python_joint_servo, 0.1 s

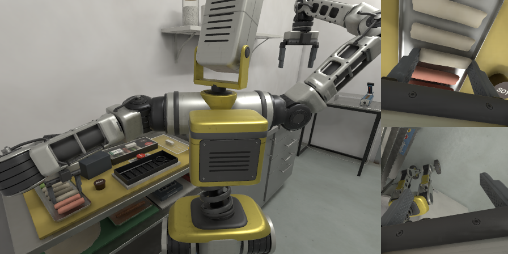R joints 7 136 20 93 -39 109 -163, 301 -357 481, 0 0 -100, 0 -100 0, 110. L joints 106 134 -119 116 -108 79 32, 135 534 32, 1 0 -100, 72 -69 0, 78. Torso joints 460. Base. Camera -533 111 537, 94 -5 -35, -6 -100 0
right.servo_j([0.126, 2.378, 0.349, 1.619, -0.688, 1.894, -2.842])
right.gripper.move(0.110)
left.servo_j([1.849, 2.345, -2.082, 2.020, -1.886, 1.377, 0.561])
left.gripper.move(0.078)
torso.move(0.460)
base.move(0.000, 0.000, 0.000)

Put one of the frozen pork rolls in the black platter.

right.servo_j([0.125, 2.380, 0.351, 1.618, -0.686, 1.895, -2.841])
left.servo_j([1.846, 2.340, -2.088, 2.021, -1.895, 1.378, 0.569])
left.gripper.move(0.077)
